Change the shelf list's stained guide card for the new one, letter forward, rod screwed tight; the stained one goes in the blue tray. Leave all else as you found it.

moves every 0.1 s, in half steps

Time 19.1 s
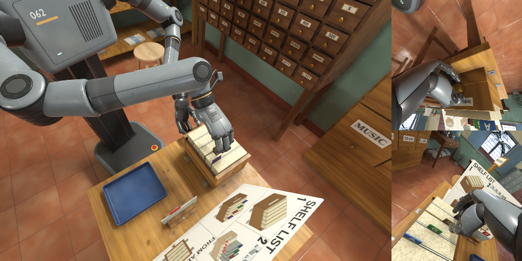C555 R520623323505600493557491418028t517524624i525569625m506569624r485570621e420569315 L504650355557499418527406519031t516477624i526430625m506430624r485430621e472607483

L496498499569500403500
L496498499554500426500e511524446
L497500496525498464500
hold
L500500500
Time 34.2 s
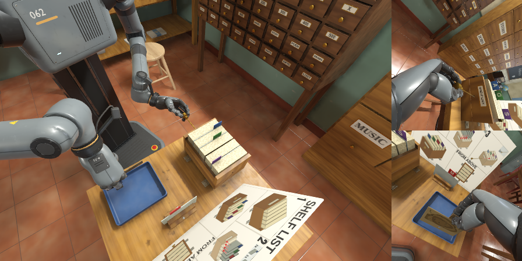C555 R446630298486597520553525419000t516541623i524552625m506554624r487547621e353565287 L489650372557501418425459447013t517466623i525436625m506436624r486441621e425623482

R489536491
R496512499
Lt506470487
hold
R500502500500502500500
R500522500500506500500
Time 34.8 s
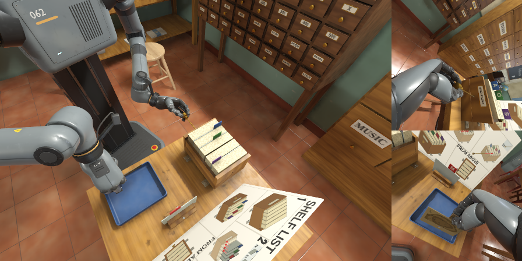C555 R445634297485597521553526419000t516541623i524552625m506554624r487547621e352566287 L489650372557501418425459447013t517466623i525436625m506436624r486441621e425623482

R498542502500510500500t507529486m500490495
R498542502500508500500
R500534502500504500500
R500518500
hold
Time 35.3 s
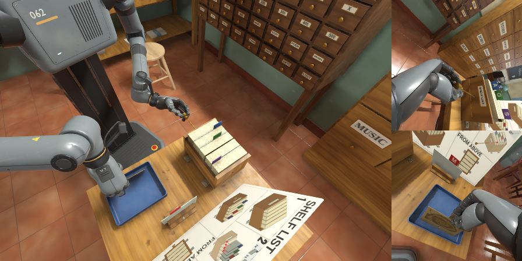C555 R445643297486597522548526416000t517541623i524552625m506554624r487547621e354570288 L490650372557501418425459447013t517466623i525436625m506436624r486441621e425623482

hold
hold
R504504497t503515494i499489495m500495497
R507508493t500500499i500499500m500499500
R510512486t500499500i500501500m500501500r500501500
R513516480t500499500i500501500m500502500r500502500
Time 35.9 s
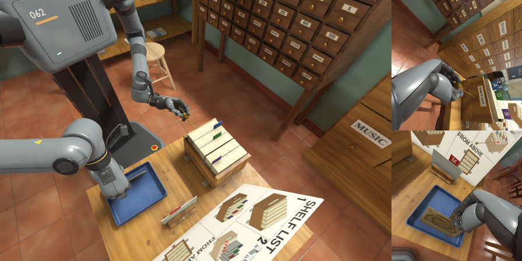C555 R446644296486597522548526416000t517539623i524553626m506555625r487547621e355571288 L489650372557501418425459447013t517466623i525436625m506436624r486441621e425623482

R515522478t500499500i500504501m500502500r500503500
R515528478t501499500i500504500m500503500r500504500
R515532478t501493500i501507498m500508500r499513500
R513532480t501485500i501512496m500513500r498518501
R512532482t500486500i502516497m500510500r499512500
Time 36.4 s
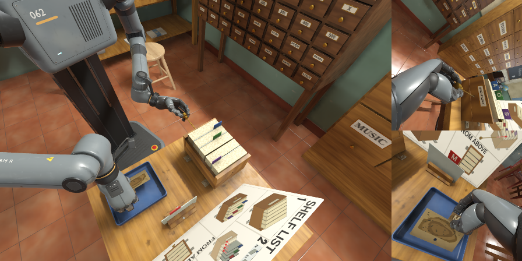C555 R450652290486596522548526416016t517530623i525561624m506564624r486561621e359575288 L490650372557501418425459447013t517466623i525436625m506436624r486441621e425623482

R512530484t500494500i501509500r499509500
R510518486i500502502
R508502487t500502500
R509474489
R509450489498500498500 Lt505470486i498520492
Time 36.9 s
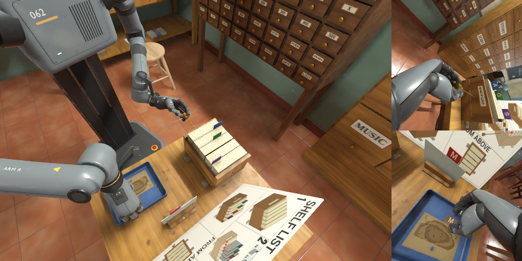C555 R452656286486596522548526416029t517524623i526569625m506569624r485570621e361577289 L490650372557501418425459447013t517466623i525436625m506436624r486441621e425623482

R516430488493498497500
R528420486493498495500
R548424485489496491500
R565436485484494490500
R575444485484494488500
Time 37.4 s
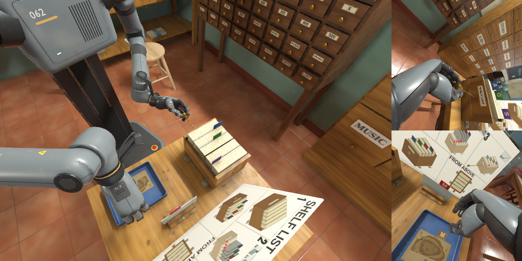C555 R463635281491599513552516416028t517525623i526569625m506569624r485570621e366570287 L489650372557501418425459447013t516466623i525436625m506436624r486441621e425623482

R577448485484494488500
R577458485482494488500
R572474484482496488500
R559502486489498491500
R545528488493498495500
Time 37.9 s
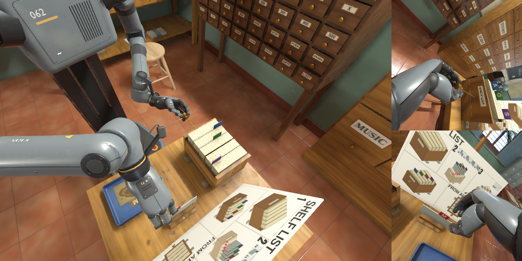C555 R483627277500600499556499417028t517525623i526569625m506569624r485570621e379570289 L490650372557501418425459447013t516466623i525436625m506436624r486441621e425623482

R531536492495498497500
R522530495495498497500
R510518497
hold
hold
